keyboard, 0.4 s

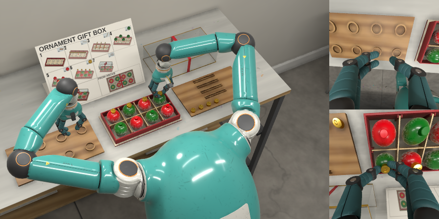R 59 1462 1242, -2 100 -1, -88 -2 -47, 13, tips 0 -15 146, 12 15 147, -12 15 147. L -280 1410 1001, -4 100 -1, 88 4 47, 23, tips 0 21 145, 12 -19 146, -12 -19 147. Base. Camera 1543, 4 79 62, 100 -5 0

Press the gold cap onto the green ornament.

R> r6 x13 thumb 0 2 0 index 0 -2 0 middle 0 -2 0
